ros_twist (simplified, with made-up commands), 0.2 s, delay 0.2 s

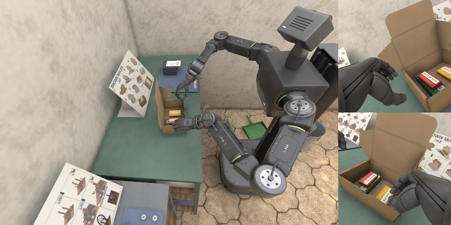R 541 -68 121, -5 40 -91, 98 20 3, 9, tips 14 34 101, 17 53 104, 3 57 104, -10 59 102, -24 61 91. L 541 153 136, 26 -34 -90, -96 -5 -26, 42, tips 13 -12 105, 18 -66 105, 3 -67 105, -10 -67 102, -23 -69 92. Base. Camera 486 679 844, 14 -65 -75, -99 -9 -10

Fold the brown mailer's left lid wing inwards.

right_twist: {linear: {x: 0.001, y: 0.004, z: -0.001}, angular: {x: -0.02, y: 0.01, z: -0.01}}
right_gripper: {position: 0.026}
right_thumb: {thumb_x: 0.000, thumb_y: 0.000, thumb_z: 0.000}
right_index: {index_x: 0.000, index_y: 0.000, index_z: 0.000}
right_middle: {middle_x: 0.000, middle_y: 0.000, middle_z: 0.000}
right_ring: {ring_x: 0.000, ring_y: 0.000, ring_z: 0.000}
right_little: {little_x: 0.000, little_y: 0.000, little_z: 0.000}
left_twist: {linear: {x: 0.109, y: 0.031, z: 0.036}, angular: {x: 0.12, y: -0.40, z: 0.22}}
left_gripper: {position: 0.054}
left_thumb: {thumb_x: 0.000, thumb_y: 0.017, thumb_z: 0.000}
left_index: {index_x: 0.000, index_y: -0.012, index_z: 0.000}
left_middle: {middle_x: 0.000, middle_y: -0.011, middle_z: 0.000}
left_ring: {ring_x: 0.000, ring_y: -0.012, ring_z: 0.000}
left_little: {little_x: -0.001, little_y: -0.008, little_z: -0.001}
cmd_vel: {linear: {x: 0.000, y: 0.000}, angular: {z: 0.00}}
